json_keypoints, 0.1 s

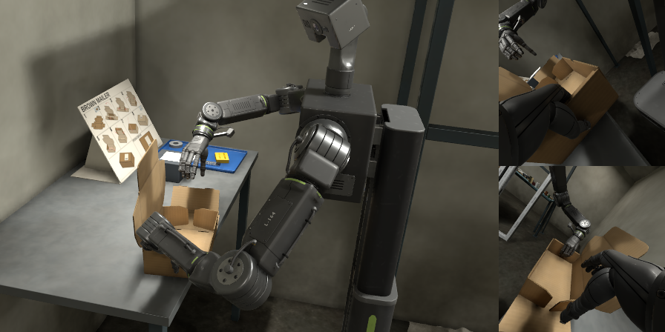R 428 -168 1028, -3 31 -95, 15 94 30, 79, tips 13 -7 104, 18 86 105, 4 85 105, -11 85 102, -23 85 87. L 400 117 889, -2 -9 -100, 11 99 -9, 3, tips 11 -30 104, 15 -47 104, 1 -44 105, -12 -42 102, -23 -43 91. Base. Camera 82 1271 1699, 12 -91 -39, -98 -16 7
{"right": {"points": [431.5, -204.7, 1142.7, 420.6, -214.9, 1013.7, 435.9, -121.3, 1043.3], "thumb": [12.6, -6.7, 104.4], "index": [17.9, 85.6, 105.4], "middle": [3.8, 84.9, 105.5], "ring": [-10.6, 85.5, 102.1], "little": [-23.2, 84.8, 87.4]}, "left": {"points": [401.7, 127.2, 1008.5, 401.1, 128.4, 887.9, 398.5, 105.5, 889.9], "thumb": [10.7, -29.8, 103.6], "index": [14.8, -46.8, 104.0], "middle": [0.8, -44.2, 104.9], "ring": [-11.7, -42.5, 101.8], "little": [-22.8, -42.9, 91.3]}, "base": [0.0, 0.0, 0.000]}

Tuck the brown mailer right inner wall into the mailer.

{"right": {"points": [432.3, -190.4, 1135.2, 406.2, -207.6, 1008.9, 451.2, -119.6, 1027.7], "thumb": [12.6, -8.2, 103.9], "index": [17.9, 87.2, 104.9], "middle": [3.8, 87.0, 105.5], "ring": [-10.6, 88.2, 102.1], "little": [-23.2, 86.9, 86.7]}, "left": {"points": [401.5, 127.5, 1008.6, 400.7, 127.0, 888.2, 398.5, 107.2, 890.0], "thumb": [9.3, -60.7, 86.8], "index": [16.9, -29.8, 95.6], "middle": [3.9, -33.7, 98.8], "ring": [-10.8, -39.1, 100.1], "little": [-22.9, -43.1, 91.3]}}
